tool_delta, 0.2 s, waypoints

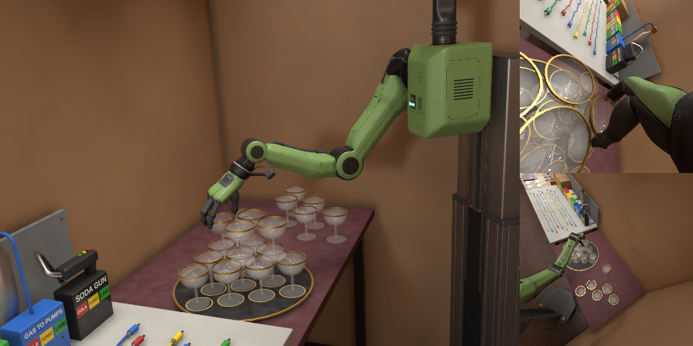R -157 560 1504, -23 94 25, -73 0 -69, 77, tips 15 1 125, 24 92 126, 6 94 125, -10 43 56. Base. Camera 774, -2 28 96, 100 8 0

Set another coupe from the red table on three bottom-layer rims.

R499500500500500500503t500498500i500502500m500502500r500500500 B500500500
